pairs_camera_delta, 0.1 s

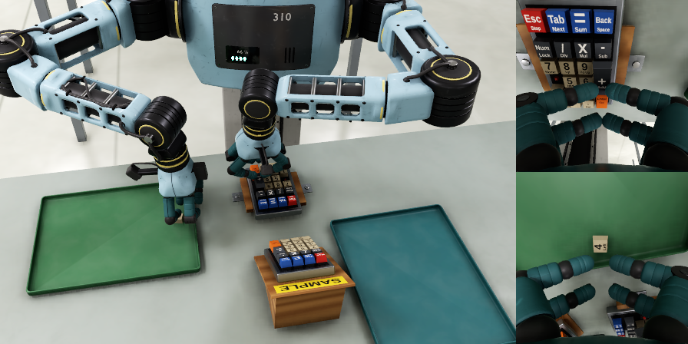R -131 77 1002, 13 72 69, 5 -70 72, 13, tips 19 -15 109, 19 15 109, -19 15 109, -19 -15 109. L -2 0 1057, -3 59 81, -98 13 -13, 6, tips 19 11 109, 19 -11 109, -19 -7 107, -19 8 107. Base. Camera 781, 0 -72 -70

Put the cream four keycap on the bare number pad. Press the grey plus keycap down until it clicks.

R: position x=-2 y=+1 z=+0 rotation rx=+0.0 ry=+0.0 rz=+0.3 grip=+1 thumb thumb_x=+0 thumb_y=+0 thumb_z=+0 index index_x=+0 index_y=+0 index_z=+0 middle middle_x=+0 middle_y=+0 middle_z=+0 ring ring_x=+0 ring_y=+0 ring_z=+0 | L: position x=-2 y=+0 z=+1 rotation rx=+0.1 ry=+0.1 rz=+0.6 grip=-6 thumb thumb_x=+0 thumb_y=-2 thumb_z=-1 index index_x=+0 index_y=+4 index_z=-2 middle middle_x=+0 middle_y=+0 middle_z=+0 ring ring_x=+0 ring_y=+0 ring_z=+0 | base forward=+0 left=+0 turn_left=+0.0
